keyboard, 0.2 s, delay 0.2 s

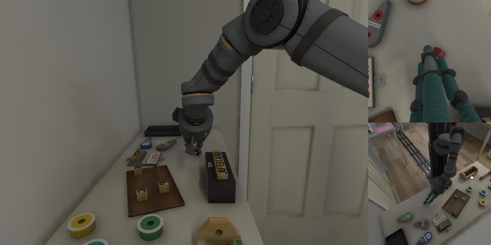R 24 272 721, -2 71 70, 86 -35 38, 22. Base. Camera 320, -1 25 97, 100 4 0

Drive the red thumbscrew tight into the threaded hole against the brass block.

> d4 r2 w4 k5 e5 j3 z21
